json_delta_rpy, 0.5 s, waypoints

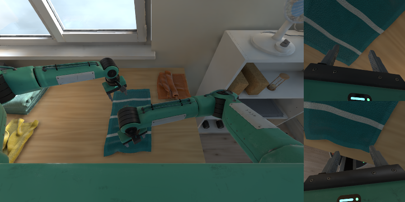R 331 79 851, 0 0 -100, 50 -87 0, 75. L 585 194 862, 1 0 -100, -51 86 0, 75. Base. Head 0 54. Camera 128 2 1453, 58 0 -81, 0 -100 0

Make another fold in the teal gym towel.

{"right": {"position": {"x": 1.3, "y": -22.9, "z": -2.6}, "rotation": {"roll": 0.0, "pitch": 0.1, "yaw": 19.3}, "grip": 0.57}, "left": {"position": {"x": -85.7, "y": 21.8, "z": -1.4}, "rotation": {"roll": -0.2, "pitch": 0.2, "yaw": 19.6}, "grip": 0.56}, "base": {"forward": 0.2, "left": -0.2, "turn_left": 0.0}}
